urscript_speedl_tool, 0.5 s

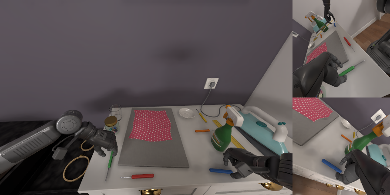R 340 460 189, 0 100 -4, 8 4 100, 15, tips 15 26 124, 15 68 125, 6 44 74, -10 40 66, -21 39 60. L -172 451 243, -4 100 0, -100 -4 -5, 16, tips 15 -25 125, 15 -68 125, 6 -44 74, -10 -40 66, -22 -39 60. Base. Camera 706, 0 52 85, 100 0 0

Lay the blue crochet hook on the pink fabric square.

speedl(in_tool([0.001, 0.001, 0.021, 0.00, 0.00, 0.00]), a=5) # right
rq_move(216) # right
set_thumb([0.000, 0.000, 0.000]) # right
set_index([0.000, 0.000, 0.000]) # right
set_middle([0.000, 0.000, 0.000]) # right
set_ring([0.000, 0.000, 0.000]) # right
set_little([0.000, 0.000, 0.000]) # right
speedl(in_tool([0.000, 0.000, 0.000, 0.00, 0.00, 0.00]), a=5) # left
rq_move(214) # left
set_thumb([0.000, 0.000, 0.000]) # left
set_index([0.000, 0.000, 0.000]) # left
set_middle([0.000, 0.000, 0.000]) # left
set_ring([0.000, 0.000, 0.000]) # left
set_little([0.000, 0.000, 0.000]) # left
set_base([0.000, 0.000, 0.000])
